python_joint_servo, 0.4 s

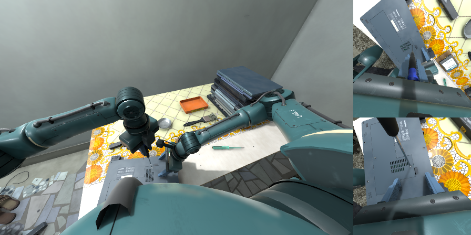R joints 71 43 -113 119 47 -33 17, 342 -41 39, 15 56 -82, 97 -25 1, 66. L joints 75 15 -79 110 79 -101 127, 352 -2 190, 0 0 -100, 57 -82 -1, 17. Torso joints 383. Base. Head -20 45. Camera 105 -28 574, 67 -24 -71, -34 -94 0
right.servo_j([1.241, 0.753, -1.971, 2.082, 0.819, -0.580, 0.302])
right.gripper.move(0.066)
left.servo_j([1.315, 0.270, -1.386, 1.921, 1.379, -1.764, 2.212])
left.gripper.move(0.017)
torso.move(0.383)
base.move(0.000, 0.000, 0.000)
head.move(-0.351, 0.784)

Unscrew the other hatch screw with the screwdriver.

right.servo_j([1.236, 0.751, -1.969, 2.082, 0.808, -0.586, 0.308])
left.servo_j([1.309, 0.269, -1.374, 1.919, 1.375, -1.774, 2.480])
left.gripper.move(0.000)
torso.move(0.382)
